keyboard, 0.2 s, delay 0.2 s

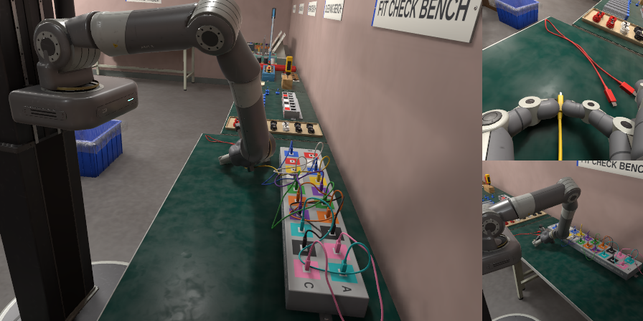R 17 513 1222, -20 50 84, 93 -18 33, 2, tips 0 -17 158, 30 107 171, 0 9 160, -30 113 166. Base. Camera 1280, 2 39 92, 100 -6 0

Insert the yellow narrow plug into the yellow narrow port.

> d8 r47 s5 k6 e1 j1 x2 thumb 0 -3 2 index 0 -3 2 middle 0 6 4 ring 0 -5 3
